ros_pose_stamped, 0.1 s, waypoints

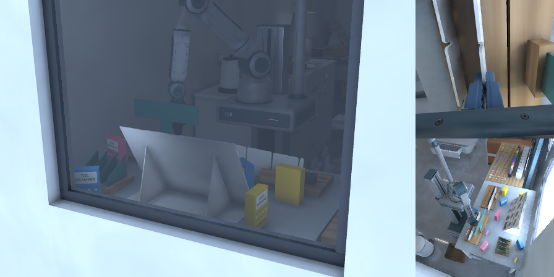R 335 -219 858, 0 0 -100, 100 -2 0, 4. Base. Camera 2128 885 1507, -84 -45 -29, -47 88 -1
pose: {position: {x: 0.3352, y: -0.2193, z: 0.8576}, orientation: {x: 0.714, y: 0.700, z: 0.002, w: 0.001}}
gripper: {position: 0.0036}
base: {forward: 0.0000, left: 0.0000, turn_left: 0.000}

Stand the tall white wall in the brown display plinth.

pose: {position: {x: 0.3349, y: -0.2189, z: 0.8575}, orientation: {x: 0.716, y: 0.698, z: 0.006, w: -0.005}}
gripper: {position: 0.0147}
base: {forward: -0.0001, left: 0.0000, turn_left: 0.001}
